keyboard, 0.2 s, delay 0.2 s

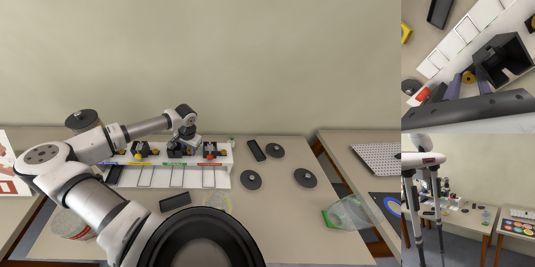R -53 582 403, 0 100 1, -87 0 49, 34. Base. Head 1 49. Camera 733, 0 75 66, 100 0 0

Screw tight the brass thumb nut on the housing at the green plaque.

> q24
